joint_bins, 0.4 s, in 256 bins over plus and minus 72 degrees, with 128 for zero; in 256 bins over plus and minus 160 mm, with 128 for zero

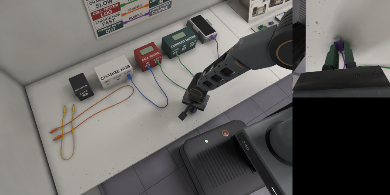R joints 54 40 124 -1 21 -94, 258 -278 19, -6 6 -100, 66 -75 -8, 17. Torso joints 519. Base. Camera 563 -61 793, -15 -40 -90, -93 37 -1

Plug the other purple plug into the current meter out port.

128 128 132 131 119 125 35 128 128 128 128
